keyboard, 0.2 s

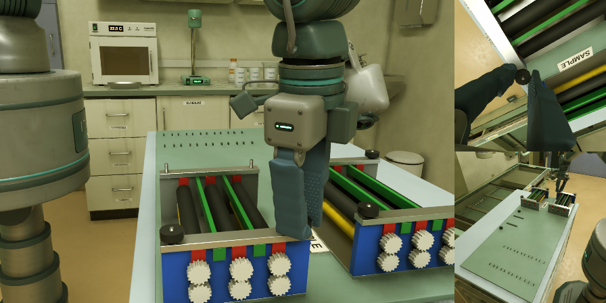R 93 185 373, 6 99 9, 56 -11 82, 25. Base. Camera 296, 0 28 96, 100 -1 0

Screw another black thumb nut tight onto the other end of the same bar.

> d3 s4 e21 x24
